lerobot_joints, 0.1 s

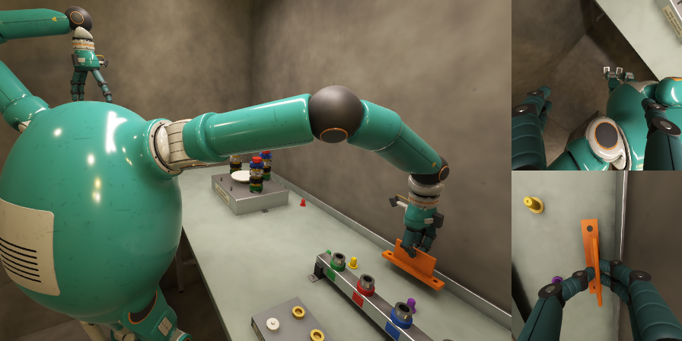R joints 80 119 -116 71 126 -53 -3, 208 -784 95, 13 -12 -98, 74 -65 18, 0, tips 0 -9 145, 12 8 146, -12 8 146. L joints 35 137 20 119 -25 101 -45, 189 266 427, 0 0 -100, 0 -100 0, 126, tips 0 75 145, 12 -74 147, -12 -74 147. Torso joints 483. Base. Camera -448 -573 489, 89 32 -33, 35 -94 3
{"right_j1.pos": 80.5, "right_j2.pos": 118.8, "right_j3.pos": -115.6, "right_j4.pos": 71.1, "right_j5.pos": 125.8, "right_j6.pos": -52.7, "right_j7.pos": -2.7, "right_grip.pos": 0, "right_thumb_x.pos": 0.0, "right_thumb_y.pos": -9.1, "right_thumb_z.pos": 144.6, "right_index_x.pos": 11.5, "right_index_y.pos": 7.6, "right_index_z.pos": 146.2, "right_middle_x.pos": -11.5, "right_middle_y.pos": 8.4, "right_middle_z.pos": 145.8, "left_j1.pos": 34.7, "left_j2.pos": 136.9, "left_j3.pos": 20.1, "left_j4.pos": 119.2, "left_j5.pos": -25.1, "left_j6.pos": 101.2, "left_j7.pos": -45.3, "left_grip.pos": 100, "left_thumb_x.pos": 0.0, "left_thumb_y.pos": 75.1, "left_thumb_z.pos": 145.4, "left_index_x.pos": 11.5, "left_index_y.pos": -74.0, "left_index_z.pos": 146.6, "left_middle_x.pos": -11.5, "left_middle_y.pos": -74.0, "left_middle_z.pos": 146.5, "t1.pos": 483.1, "forward.pos": 0.0, "left.pos": 0.0, "turn_left.pos": 0.0}

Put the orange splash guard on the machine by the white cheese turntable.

{"right_j1.pos": 80.5, "right_j2.pos": 121.7, "right_j3.pos": -111.8, "right_j4.pos": 74.7, "right_j5.pos": 121.8, "right_j6.pos": -54.9, "right_j7.pos": 0.3, "right_grip.pos": 0, "right_thumb_x.pos": 0.0, "right_thumb_y.pos": 12.9, "right_thumb_z.pos": 132.5, "right_index_x.pos": 11.5, "right_index_y.pos": -10.9, "right_index_z.pos": 137.3, "right_middle_x.pos": -11.5, "right_middle_y.pos": -7.2, "right_middle_z.pos": 137.9, "left_j1.pos": 34.5, "left_j2.pos": 137.0, "left_j3.pos": 20.1, "left_j4.pos": 119.2, "left_j5.pos": -25.1, "left_j6.pos": 101.1, "left_j7.pos": -45.4, "left_grip.pos": 100, "left_thumb_x.pos": 0.0, "left_thumb_y.pos": 75.1, "left_thumb_z.pos": 145.4, "left_index_x.pos": 11.5, "left_index_y.pos": -74.0, "left_index_z.pos": 146.6, "left_middle_x.pos": -11.5, "left_middle_y.pos": -74.0, "left_middle_z.pos": 146.5, "t1.pos": 483.1, "forward.pos": 0.1, "left.pos": 0.0, "turn_left.pos": 0.0}
